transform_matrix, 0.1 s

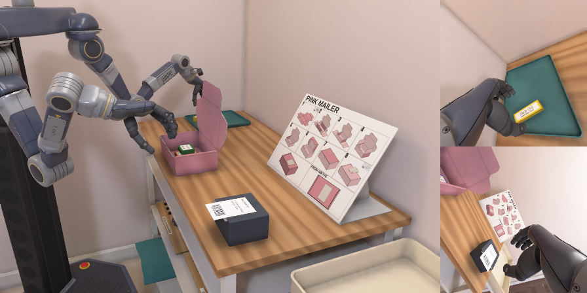R 551 -216 1108, 57 0 -82, 53 76 37, 47, tips 15 16 124, 21 78 126, 4 78 126, -13 78 122, -28 81 109. L 378 664 967, 0 -1 -100, -49 -87 1, 70, tips 15 -4 125, 21 -89 125, 4 -89 125, -13 -90 122, -27 -91 108. Base. Camera 895 -950 1419, -23 90 -38, 97 25 0
right matrix: -0.626 0.528 0.574 0.551 0.645 0.764 0.001 -0.216 -0.439 0.371 -0.819 1.108; gripper: 0.047; thumb: 0.015 0.016 0.124; index: 0.021 0.078 0.126; middle: 0.004 0.078 0.126; ring: -0.013 0.078 0.122; little: -0.028 0.081 0.109
left matrix: 0.872 -0.490 -0.004 0.378 -0.490 -0.872 -0.011 0.664 0.002 0.012 -1.000 0.967; gripper: 0.070; thumb: 0.015 -0.004 0.125; index: 0.021 -0.089 0.125; middle: 0.004 -0.089 0.125; ring: -0.013 -0.090 0.122; little: -0.027 -0.091 0.108
base: 0.000 0.000 0.000

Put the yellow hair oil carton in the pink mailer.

right matrix: -0.626 0.528 0.575 0.551 0.646 0.764 0.001 -0.216 -0.438 0.372 -0.818 1.108; little: -0.028 0.080 0.109
left matrix: 0.872 -0.490 0.000 0.381 -0.490 -0.872 -0.002 0.670 0.000 0.002 -1.000 0.954
